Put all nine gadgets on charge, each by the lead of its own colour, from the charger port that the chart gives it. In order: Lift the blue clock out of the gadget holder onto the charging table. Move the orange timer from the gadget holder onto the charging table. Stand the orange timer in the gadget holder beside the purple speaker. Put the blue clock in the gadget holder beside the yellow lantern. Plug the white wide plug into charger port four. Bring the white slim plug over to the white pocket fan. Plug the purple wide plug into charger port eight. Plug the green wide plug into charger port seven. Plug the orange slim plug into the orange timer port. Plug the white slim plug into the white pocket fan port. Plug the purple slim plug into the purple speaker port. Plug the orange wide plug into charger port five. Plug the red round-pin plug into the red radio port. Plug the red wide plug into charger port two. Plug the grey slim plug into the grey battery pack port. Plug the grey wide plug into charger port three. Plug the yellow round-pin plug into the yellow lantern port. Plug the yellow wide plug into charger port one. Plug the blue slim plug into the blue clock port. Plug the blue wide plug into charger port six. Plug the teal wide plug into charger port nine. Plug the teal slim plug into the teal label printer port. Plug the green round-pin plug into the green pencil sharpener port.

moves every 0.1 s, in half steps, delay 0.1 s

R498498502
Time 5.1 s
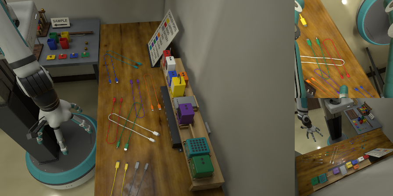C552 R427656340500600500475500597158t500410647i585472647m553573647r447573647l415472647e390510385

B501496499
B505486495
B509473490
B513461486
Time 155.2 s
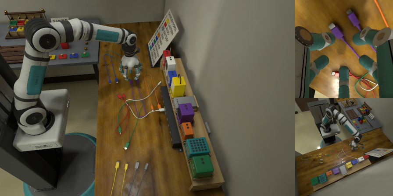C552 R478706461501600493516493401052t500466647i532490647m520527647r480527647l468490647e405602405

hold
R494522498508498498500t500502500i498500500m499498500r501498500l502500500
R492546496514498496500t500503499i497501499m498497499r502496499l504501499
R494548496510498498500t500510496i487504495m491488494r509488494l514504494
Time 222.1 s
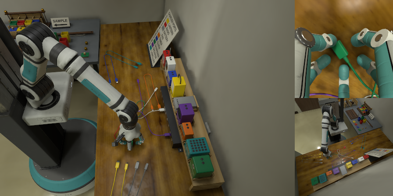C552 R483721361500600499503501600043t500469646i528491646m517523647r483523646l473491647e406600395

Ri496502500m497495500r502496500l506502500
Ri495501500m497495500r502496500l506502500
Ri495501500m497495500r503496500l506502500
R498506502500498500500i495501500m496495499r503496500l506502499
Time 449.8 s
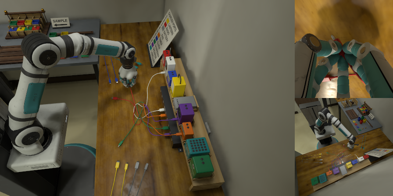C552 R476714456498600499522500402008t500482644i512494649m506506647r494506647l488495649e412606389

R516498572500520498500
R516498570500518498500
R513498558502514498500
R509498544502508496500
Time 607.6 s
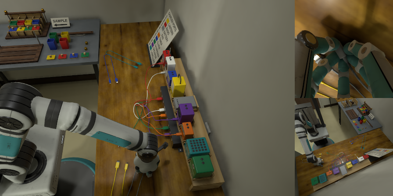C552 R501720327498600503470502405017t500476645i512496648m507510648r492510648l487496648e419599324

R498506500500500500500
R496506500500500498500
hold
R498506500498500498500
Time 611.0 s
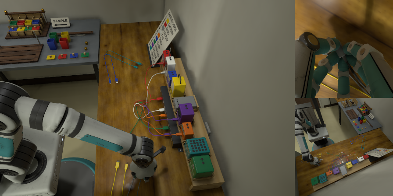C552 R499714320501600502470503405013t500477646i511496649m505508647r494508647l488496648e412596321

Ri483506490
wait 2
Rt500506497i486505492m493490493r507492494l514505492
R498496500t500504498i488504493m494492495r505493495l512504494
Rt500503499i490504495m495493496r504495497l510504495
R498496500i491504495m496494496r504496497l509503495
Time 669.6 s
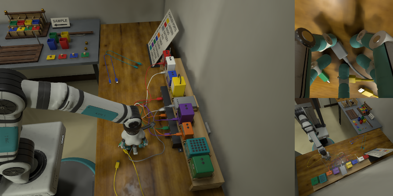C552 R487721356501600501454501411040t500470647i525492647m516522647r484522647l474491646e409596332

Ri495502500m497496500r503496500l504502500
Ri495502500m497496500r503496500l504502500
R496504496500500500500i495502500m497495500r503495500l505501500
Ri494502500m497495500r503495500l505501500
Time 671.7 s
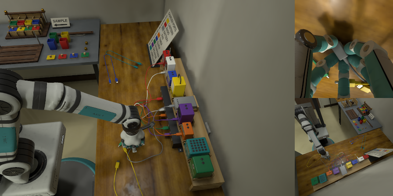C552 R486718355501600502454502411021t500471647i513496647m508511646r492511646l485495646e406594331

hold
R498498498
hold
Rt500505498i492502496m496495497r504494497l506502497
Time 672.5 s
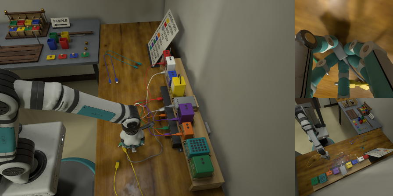C552 R486717354501600502454502411020t500472647i513496647m507510646r492510646l485496646e406594331

hold
hold
hold
hold
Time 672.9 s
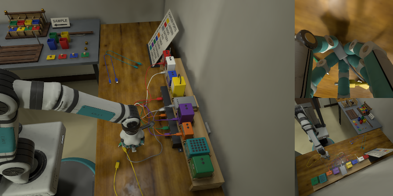C552 R486717354501600502454502411014t500476645i513496648m506508645r493509646l485495647e406594331

Rt500503499i489504494m496494496r505494496l509503495
Ri490503494m496495497r505495496l508503495
R498496498t500501500i491503496m497497498r504496497l507502497
Ri492502496m498498499r503497498l505502497
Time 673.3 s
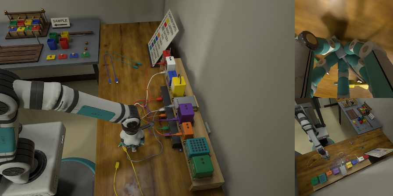C552 R486716354501600502454502411014t500476645i513496648m506508645r493508646l485495647e406594331

R498494498i493502496r503498498
Rt500501500i493502497r503498499l505502498
R500496498t500500501i494502497m498498499
Rr503498499l505502498
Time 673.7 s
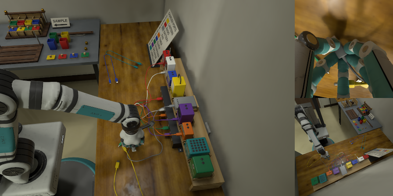C552 R486716354501600502454502411014t500476646i513496648m506508646r492509647l485495647e405594330

hold
Ri493502497m498498499
hold
Rt500502499i491503496m497496498r504496497l507502497
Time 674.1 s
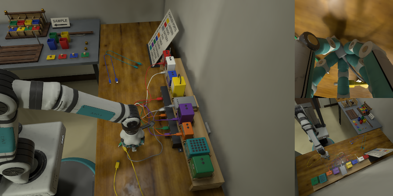C552 R486716354501600502454502411014t500476646i513496648m507508646r492508647l485495647e406594330

R498496498t500505498i486505493m494492495r507492495l512504494
R498494498t500507497i485505492m493491494r508491494l514504493
R498494498i485505491r508491493
R498494500
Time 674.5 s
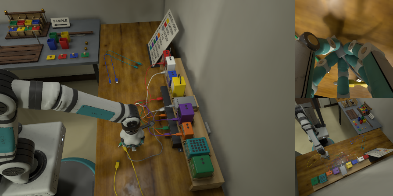C552 R486715354501600502454502411012t500477646i512496648m505507646r493507646l486495647e405594330

hold
hold
hold
hold
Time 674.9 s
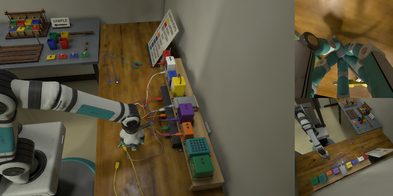C552 R486715354501600502454502411012t500477646i512498648m505506645r493507646l486495647e405594330

hold
hold
hold
hold
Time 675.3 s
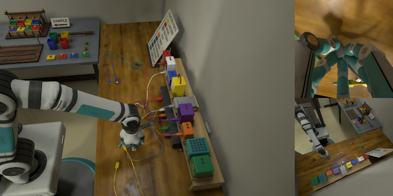C552 R486715354501600502454502411011t500476646i512498648m505506645r493506646l486495648e405594330

hold
hold
hold
hold
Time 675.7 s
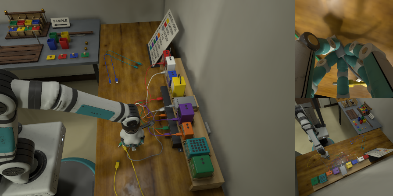C552 R486715354501600502454502411011t500476646i512498648m505506645r493506646l486495648e405594330

hold
hold
hold
hold
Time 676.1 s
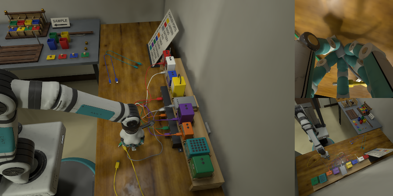C552 R486715354501600502454502411011t500476646i512498648m505506645r493506646l485495648e405594330

hold
hold
hold
hold
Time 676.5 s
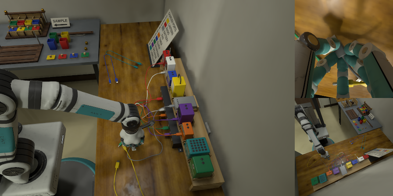C552 R486715354501600502454502411011t500476646i512497648m505506645r493506646l485495648e405594330

R502482498510504492500
R504464498520506487500t500508496i484504491m494492494r509491494l515505492
R504456498524506485500
R506458500524504485500m494491494r509491493
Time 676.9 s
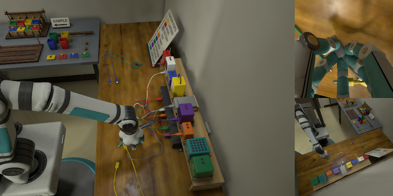C552 R487709355509599513452516414011t500476646i513497648m505506645r493506646l486495648e398592327

R506460500524504485500t500509496i483504490
R506460500524506485500
R504460500524506487500
R506460500524506487500
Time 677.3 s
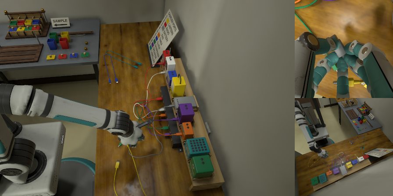C552 R489700356521593530452537420011t500476647i513497648m504506645r493506646l486495648e389590324

R506460500524506485500
R506460500522506485500
R506462500522504485500
R506460500524504485500
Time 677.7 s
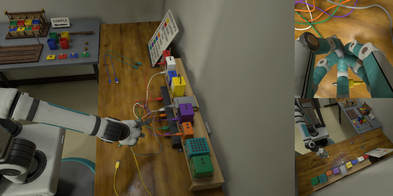C552 R491692357532583545454555430011t500476647i513497648m504506645r493506646l486495648e382589323

R506460500524506485500
R506460500524506485500
R506462502524506485500
R506464502522504487500
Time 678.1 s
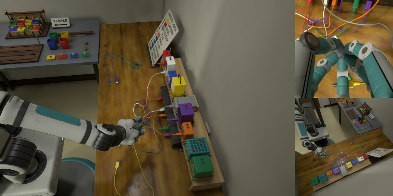C552 R493683357544570557459572444011t500476647i513497648m505506645r493506646l486495648e377589323

R502478500514502492500
hold
hold
hold
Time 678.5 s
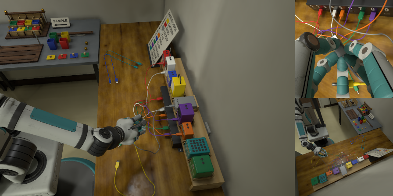C552 R493680358547564561461577449011t500476647i513497648m504505645r493506646l486495648e376589323

hold
hold
hold
hold
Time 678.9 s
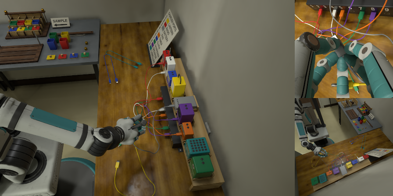C552 R493680358546564561461577449011t500476647i513497648m505505645r493505646l486495648e376589323

hold
hold
hold
hold
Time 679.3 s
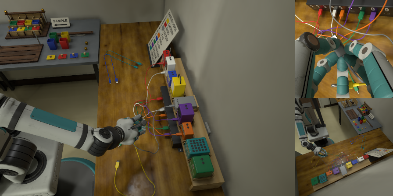C552 R493680358546564561461577449011t500476647i513497648m505505645r493505646l486495648e376589323

hold
hold
hold
hold
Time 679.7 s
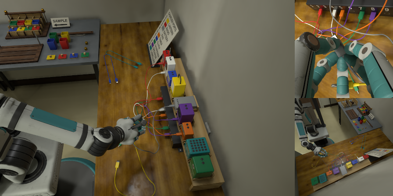C552 R493680358546564561461576449010t500476647i513497648m505505645r493505645l486495648e376589323

hold
hold
hold
hold
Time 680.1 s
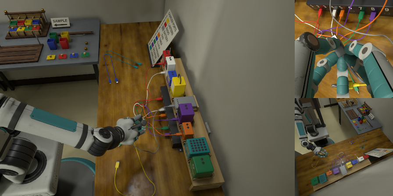C552 R493680358546564561461576449010t500476647i513497648m505505645r493505645l486495648e376589323

hold
R501500520502502498500
R501502546504504496500
R488512572506508494500
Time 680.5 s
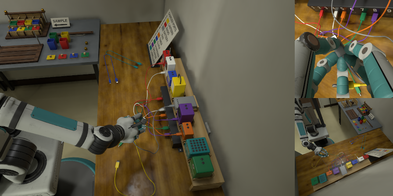C552 R494681365549562561461578452010t500476647i513497648m505505645r493505645l486496648e376589323

R474522587506512494500
R470528595506518498500
R470534595504522502500
R464538591498524508500
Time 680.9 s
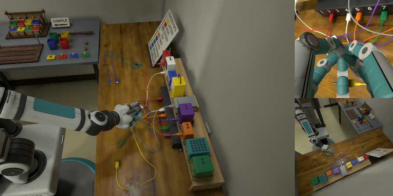C552 R488686383557560557456580459010t500476647i513497648m505505645r493505645l486496648e375589322

R460538583494524512500
R471528557494518510500
R487516532496510508500
R494512518498508506500
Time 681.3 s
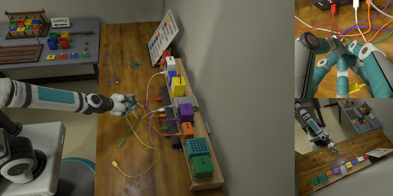C552 R483693396559566546445575462010t500476647i513497648m505505645r493505645l486496648e378589323

R494512516498508506500
R498508518498508504500
R499508520498508502500
R495510520496508502500
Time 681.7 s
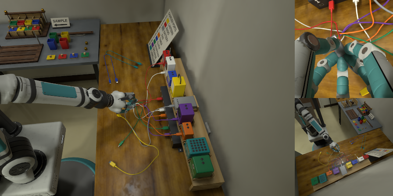C552 R482696401559570540440571464010t500476647i512497648m505505645r493505645l486496648e381589326

R494510518498510502500
R507510520498514504500
R543510529496530506500
R573518538494544510500
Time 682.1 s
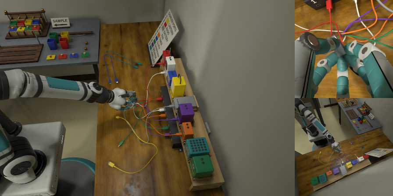C552 R486698405562572530433569471010t500476647i512497648m505505645r493505645l486496648e388590332

R585532540492546514500
R577540536492538514500
R555538529496524510500
R531528521498510504500
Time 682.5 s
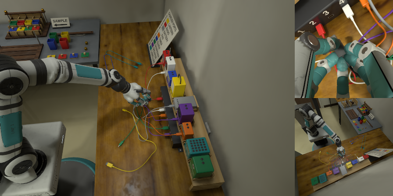C552 R502707413560580509421560488010t500476647i512497648m505505645r494505645l486496648e405598349

R512512510
R502500502
hold
hold
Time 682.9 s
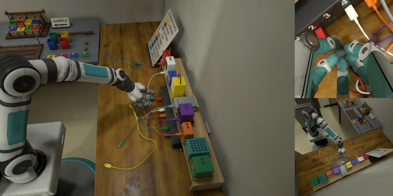C552 R503709415560580508421560488010t500476647i512497648m505505645r494505645l486496648e407599351

hold
hold
hold
hold
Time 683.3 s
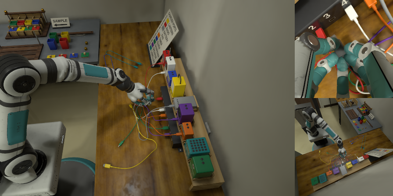C552 R503709415560580508421560488010t500476647i512497648m505505645r494505645l486496648e407599351

hold
hold
hold
hold
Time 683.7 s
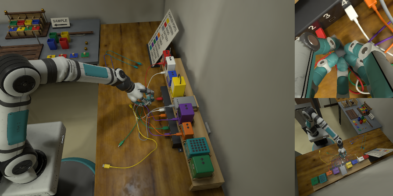C552 R503709415560580508421560488010t500476647i512497648m505505645r494505645l486496648e407599351

hold
hold
hold
hold
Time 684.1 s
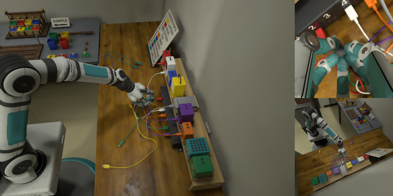C552 R503709415560580508421560488010t500476647i512497648m505505645r494505645l486496648e407599351

hold
hold
hold
hold
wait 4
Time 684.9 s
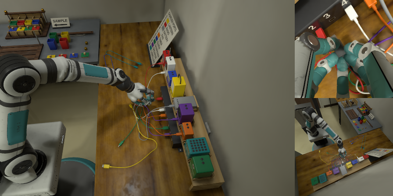C552 R503709415560580508421560488010t500476647i512497648m505505645r494505645l486497648e407599351

hold
hold
hold
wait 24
R510508500500502502500
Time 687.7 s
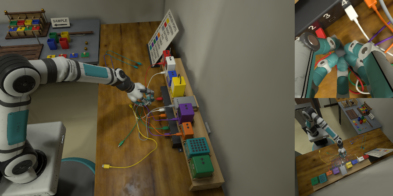C552 R504709415560580508421560488010t500476647i512497648m505505645r494505645l486497648e407599351

R522518501
R526524499
R524522499502502500500i483505490m493493494l515504491
R524522499l516504491
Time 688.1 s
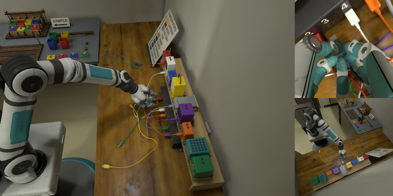C552 R509714415559581507420559489004t500484643i512496648m505504645r494504645l486496648e412602354

R524520499500502502500i482506490
R514512498
hold
R498498498
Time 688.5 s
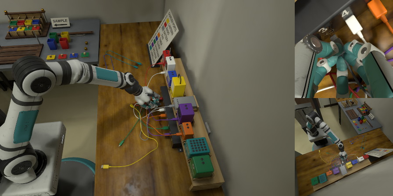C552 R512717415558581507419558490003t500485643i513496649m505504645r494503645l486495648e415605356

Rr509493494
hold
hold
hold
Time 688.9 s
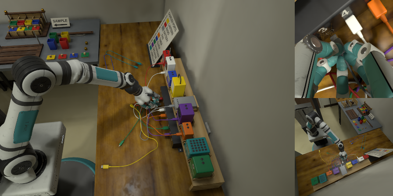C552 R512717415558581507419558490003t500485643i513496649m505504645r494503645l486495648e415605356

hold
R502500498500502486500
R506502500503504476500
R504504504505504476500
R504504504502502486500
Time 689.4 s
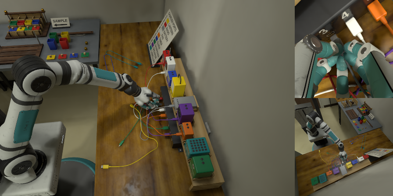C552 R513717415567574506426567492003t500485643i513496649m505503644r494503645l486495648e415605358

R502504502
R502502500
R502502500
R502502500
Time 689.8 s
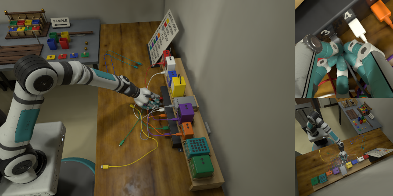C552 R514718416569572506429570493003t500485643i513496649m505503644r494503645l486495648e415606359

R502502500
R502502500
hold
R502498500
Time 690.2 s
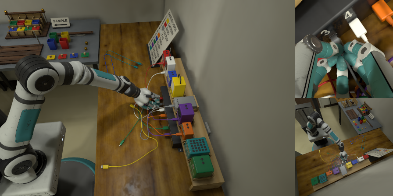C552 R514719416570572506429570493003t500485643i513496649m505503645r494503645l486495648e416607359

R504498498
R504496498
R504496498
hold
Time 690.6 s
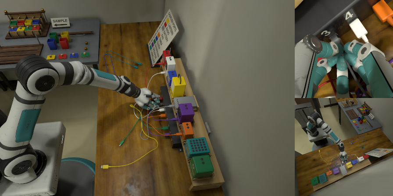C552 R515719416569572506429570493003t500485642i513496649m505504645r494503645l486495648e416607359

hold
R504498498500500496500t500502500i479506488m491491493r509492493l517506490
R506498498502500494500t500503499i478507486m490490491r510490491l519506488
R506498500502500492500i477507486m489489491r511490491l520506488
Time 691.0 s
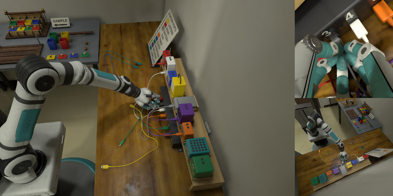C552 R515719416570571506430571493002t500486643i513496649m505504645r494503645l486496648e416607359

R508498500502500492500t500503499r511489491
R510498500500500494500
R510498500500500494500t500503499i477507486
R512498500i476507485m489488490l521506487
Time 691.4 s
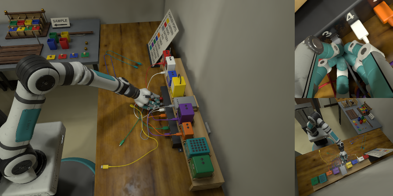C552 R515719417574567507433574493001t500487643i513497649m505504645r494503645l486496648e416607360

R512496498t500503498r512488490
hold
hold
R508496498502500500500
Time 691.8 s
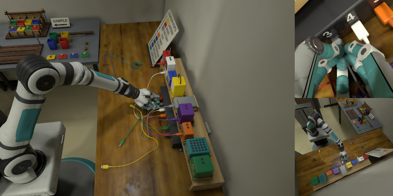C552 R515719417574567507433574493001t500488642i512497649m505504645r494504645l486497648e416607360

R506494498500500504500
R506494498500500508500
R508492498500500510500
R508492498500500512500
